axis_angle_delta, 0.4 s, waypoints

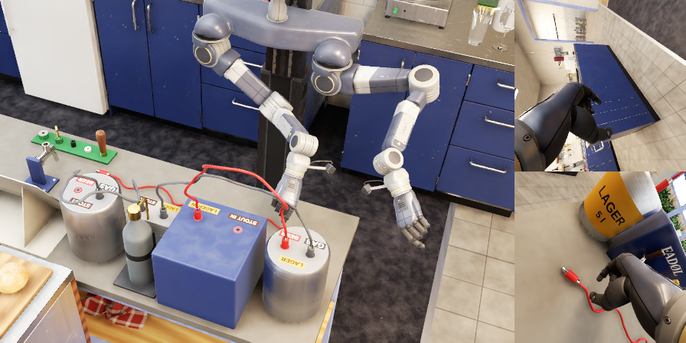R 465 204 65, 3 -20 -98, 99 15 0, 15, tips 17 25 125, 16 66 126, 7 45 64, -10 42 57, -22 41 52. L 475 619 154, -6 71 -70, -100 -9 -1, 34, tips 15 -13 124, 15 -81 125, 6 -44 74, -10 -40 66, -21 -39 60. Base. Camera 1795 556 1488, -70 -24 -67, -35 94 3

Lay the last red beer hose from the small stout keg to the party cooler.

right position: -0.5 -14.6 1.8; rotation: -0.95 0.00 -0.31 8.2; gripper: 3.5; thumb: -0.2 -1.2 0.0; index: -0.1 1.5 0.0; middle: -0.1 -0.2 1.1; ring: 0.0 -0.2 0.9; little: 0.1 -0.3 0.8
left position: 0.0 -0.7 -0.1; gripper: 3.4; thumb: 0.0 0.0 0.0; index: 0.0 -0.1 0.0; middle: 0.0 0.0 0.0; ring: 0.0 0.0 0.0; little: 0.0 0.0 0.0
base: 0.0 0.0 0.0
